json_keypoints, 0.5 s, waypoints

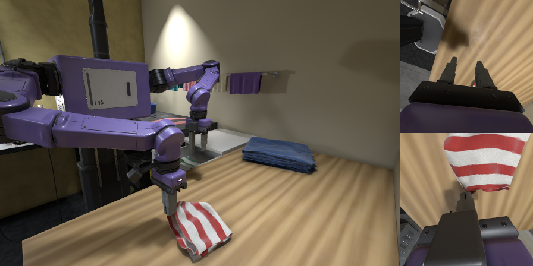R 539 -39 892, 2 0 -100, 100 0 2, 2. L 397 219 976, 0 0 -100, 97 26 0, 44. Base. Camera 900 -298 1230, -67 70 -26, 72 69 1
{"right": {"points": [536.6, -38.6, 1011.5, 528.1, -38.6, 891.3, 550.2, -38.7, 891.8]}, "left": {"points": [397.6, 219.0, 1096.3, 428.2, 227.0, 976.2, 366.5, 210.3, 976.3]}, "base": [0.0, 0.0, 0.000]}

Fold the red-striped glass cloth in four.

{"right": {"points": [537.1, -39.6, 1012.3, 528.4, -39.5, 892.2, 549.2, -39.6, 892.5]}, "left": {"points": [397.6, 218.9, 1096.1, 428.2, 226.9, 976.0, 366.5, 210.2, 976.1]}, "base": [-0.1, 0.0, 0.000]}
